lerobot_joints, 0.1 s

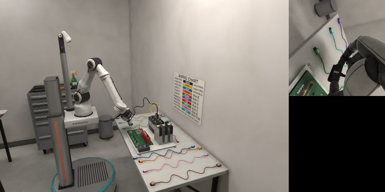R joints 49 26 124 -105 -72 5, 462 -185 78, 55 2 -83, -5 100 -1, 28, tips 22 33 155, 23 100 156, 9 64 89, -14 61 79, -31 60 72. Torso joints 535. Base. Camera 62 -1672 814, 33 90 -29, 94 -35 -1
{"j1.pos": 48.6, "j2.pos": 26.3, "j3.pos": 123.8, "j4.pos": -104.9, "j5.pos": -71.8, "j6.pos": 5.2, "grip.pos": 20, "thumb_x.pos": 22.4, "thumb_y.pos": 33.1, "thumb_z.pos": 155.4, "index_x.pos": 23.4, "index_y.pos": 100.3, "index_z.pos": 155.9, "middle_x.pos": 9.0, "middle_y.pos": 64.0, "middle_z.pos": 89.2, "ring_x.pos": -14.1, "ring_y.pos": 60.9, "ring_z.pos": 79.4, "little_x.pos": -31.1, "little_y.pos": 59.6, "little_z.pos": 72.5, "t1.pos": 535.0, "forward.pos": 0.0, "left.pos": 0.0, "turn_left.pos": 0.0}

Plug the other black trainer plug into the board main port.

{"j1.pos": 56.6, "j2.pos": 28.9, "j3.pos": 125.0, "j4.pos": -97.5, "j5.pos": -76.1, "j6.pos": -9.0, "grip.pos": 9, "thumb_x.pos": 24.7, "thumb_y.pos": 54.7, "thumb_z.pos": 148.0, "index_x.pos": 26.4, "index_y.pos": 79.5, "index_z.pos": 147.7, "middle_x.pos": 9.0, "middle_y.pos": 64.0, "middle_z.pos": 89.1, "ring_x.pos": -14.6, "ring_y.pos": 60.5, "ring_z.pos": 79.2, "little_x.pos": -30.4, "little_y.pos": 59.2, "little_z.pos": 73.0, "t1.pos": 534.9, "forward.pos": -0.3, "left.pos": 0.0, "turn_left.pos": 0.0}
